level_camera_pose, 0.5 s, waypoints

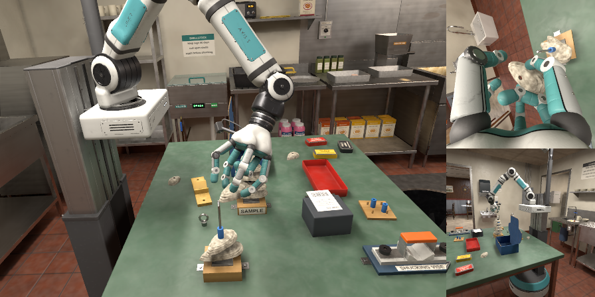R 6 363 599, -45 76 -46, 85 53 4, 49, tips 0 -49 146, 26 -10 148, -12 -17 93, -17 22 148, -47 -15 147. Base. Camera 633, -2 41 91, 100 5 0
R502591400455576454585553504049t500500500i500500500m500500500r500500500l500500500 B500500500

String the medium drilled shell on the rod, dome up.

R502594397455576454585552503034t500500501i491506496m500501500r508492496l500499500
